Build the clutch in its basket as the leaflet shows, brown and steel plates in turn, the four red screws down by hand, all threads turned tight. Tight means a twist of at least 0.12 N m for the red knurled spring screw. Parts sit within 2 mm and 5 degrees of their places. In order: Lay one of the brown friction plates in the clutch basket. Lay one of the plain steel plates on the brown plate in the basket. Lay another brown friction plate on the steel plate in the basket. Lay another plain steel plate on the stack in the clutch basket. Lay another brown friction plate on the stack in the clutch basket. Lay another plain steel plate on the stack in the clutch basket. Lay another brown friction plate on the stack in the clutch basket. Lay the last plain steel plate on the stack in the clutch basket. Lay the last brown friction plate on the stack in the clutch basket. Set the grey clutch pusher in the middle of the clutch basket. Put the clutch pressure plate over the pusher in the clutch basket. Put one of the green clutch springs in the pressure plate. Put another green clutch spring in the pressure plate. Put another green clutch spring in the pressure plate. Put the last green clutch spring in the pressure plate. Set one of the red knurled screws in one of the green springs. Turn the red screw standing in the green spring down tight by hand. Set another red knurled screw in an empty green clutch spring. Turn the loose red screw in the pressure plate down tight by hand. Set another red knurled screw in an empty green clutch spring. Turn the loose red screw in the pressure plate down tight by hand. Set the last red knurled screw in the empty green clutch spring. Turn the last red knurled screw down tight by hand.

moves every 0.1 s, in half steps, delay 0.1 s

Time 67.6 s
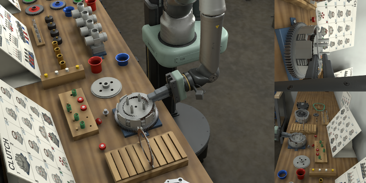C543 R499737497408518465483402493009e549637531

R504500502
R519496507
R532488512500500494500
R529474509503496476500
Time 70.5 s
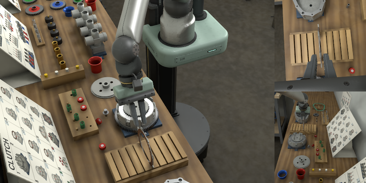C543 R492718452514592464407500465014e508623550

R505524490
R503530489
R502526490
R502514493
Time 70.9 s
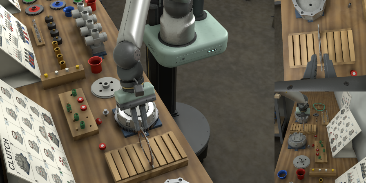C543 R493723450514592464407500465014e507626547

R501504499500500500486
hold
hold
hold
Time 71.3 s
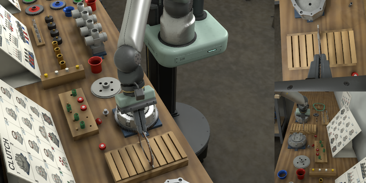C543 R493724449514592464407500465002e507626546

R500498500
R500480500
R498458504
R493438522
R483424544
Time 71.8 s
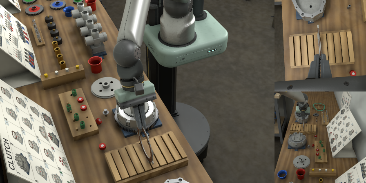C543 R493716451514592464407500465002e509623551

R475424568500500503500
R475434584498502510500
R489456587497506530500
R506478583496510549500
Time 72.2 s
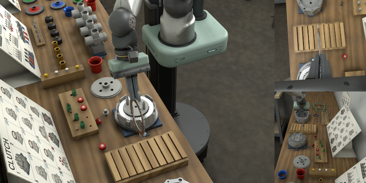C543 R488702471497592462407484468002e517613569

R516496560494510551500
R517508541494510545500
R519516531496508544500
R521516530495508542500
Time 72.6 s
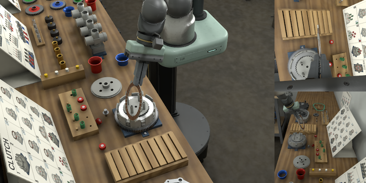C543 R492703480467585460415455474002e528609580

R517516528493508541500
R515518526495508542500
R518524532494510551500e529506469
R518530538491512559500
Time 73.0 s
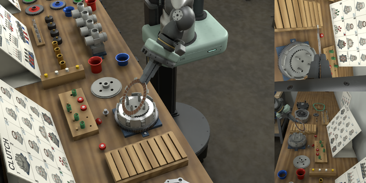C543 R497709488433563460438423483002e533609579

R520532538490512565500
R515536538492512563500
R512544532491510553500
R508548527492508542500
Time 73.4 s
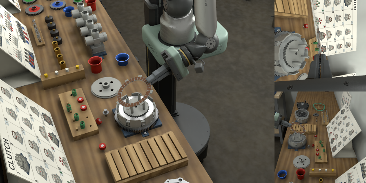C543 R500716495412529463472404492002e545618556

R503544516496506525500
R501536507
R499522501501502501500
R500508500
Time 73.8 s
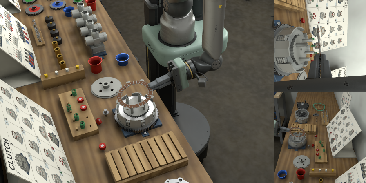C543 R500724497408518465484402494002e552627543

R500500500500500500500
hold
R500502500
R500514500
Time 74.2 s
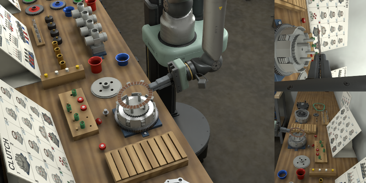C543 R500725497408518465483402494002e552627543

R500526500
R499532499
R500530500
R500528500
